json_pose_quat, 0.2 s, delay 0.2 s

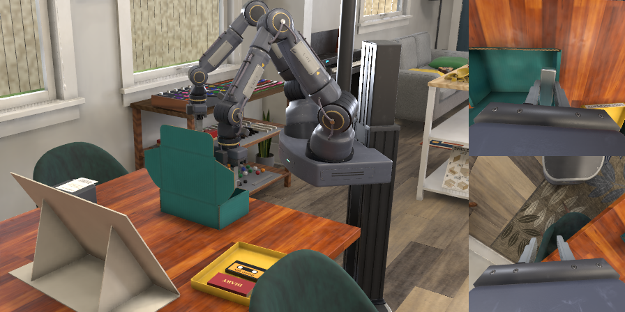R 459 -216 146, 0 0 -100, -6 100 0, 40. L 420 265 117, 0 1 -100, -65 76 1, 26. Base. Camera 680 1841 734, -16 -94 -31, -99 17 0
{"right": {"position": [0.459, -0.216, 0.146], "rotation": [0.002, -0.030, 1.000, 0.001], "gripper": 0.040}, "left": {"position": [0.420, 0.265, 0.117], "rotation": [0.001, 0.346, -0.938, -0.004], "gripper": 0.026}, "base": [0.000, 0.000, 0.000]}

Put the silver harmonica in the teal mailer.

{"right": {"rotation": [0.001, -0.030, 1.000, 0.001]}, "left": {"position": [0.433, 0.254, 0.104], "rotation": [0.002, 0.380, -0.925, 0.001], "gripper": 0.020}}
